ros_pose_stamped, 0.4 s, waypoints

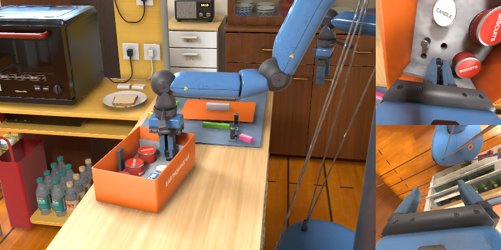R 145 -217 120, 0 0 -100, 0 100 0, 94. L 478 443 50, -1 -1 -100, 98 20 -1, 13. Base. Camera -119 1525 707, 40 -82 -42, -90 -43 -3
right_pose: {position: {x: 0.1451, y: -0.2174, z: 0.1202}, orientation: {x: 0.000, y: 1.000, z: -0.002, w: 0.000}}
right_gripper: {position: 0.0940}
left_pose: {position: {x: 0.4779, y: 0.4426, z: 0.0503}, orientation: {x: 0.634, y: 0.773, z: -0.005, w: 0.000}}
left_gripper: {position: 0.0132}
base: {forward: 0.0000, left: 0.0000, turn_left: 0.000}

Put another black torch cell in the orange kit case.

right_pose: {position: {x: 0.1450, y: -0.2176, z: 0.1202}, orientation: {x: 0.000, y: 1.000, z: -0.002, w: 0.000}}
left_pose: {position: {x: 0.4777, y: 0.4416, z: 0.0424}, orientation: {x: 0.634, y: 0.773, z: 0.000, w: 0.001}}
left_gripper: {position: 0.0072}
base: {forward: 0.0001, left: 0.0000, turn_left: 0.000}
